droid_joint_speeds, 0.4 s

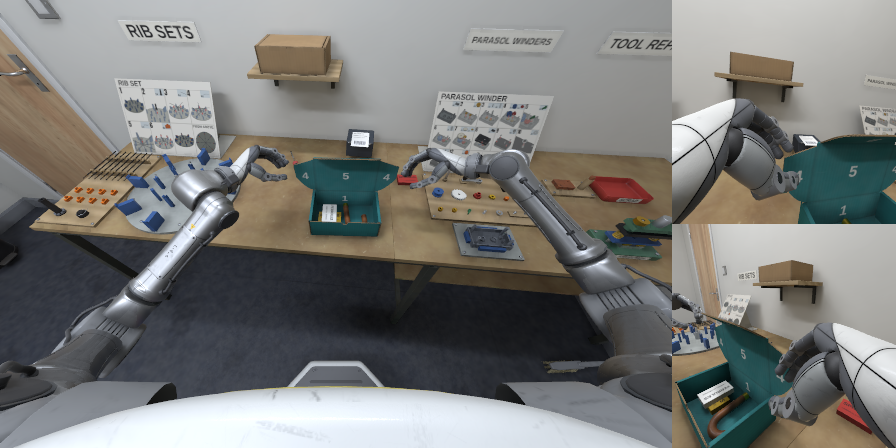R joints 26 51 -16 108 88 -49 13, 649 -222 181, -2 67 -74, 87 37 31, 28, tips 15 28 134, 25 73 135, 7 73 135, -11 74 131. L joints 18 38 -22 121 31 -40 60, 655 154 210, 33 -73 -60, -91 -7 -42, 26, tips 15 -29 134, 25 -72 135, 6 -72 135, -11 -73 131. Torso joints 694. Base. Head 0 52. Camera 130 0 621, 62 0 -79, 0 -100 0

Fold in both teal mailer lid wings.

[-0.04, -0.04, 0.02, 0.14, -0.85, 0.03, 1.62, 0.73, 0.000, 0.000, 0.000, 0.000, 0.000, 0.000, 0.000, 0.000, 0.000, 0.000, 0.000, 0.000, 0.56, 0.17, -0.06, -0.54, 0.98, -0.42, 0.28, 0.74, 0.000, 0.000, 0.000, 0.000, 0.000, 0.000, 0.000, 0.000, 0.000, 0.000, 0.000, 0.000, 0.000, 0.000, 0.000, 0.000, 0.00, 0.00]
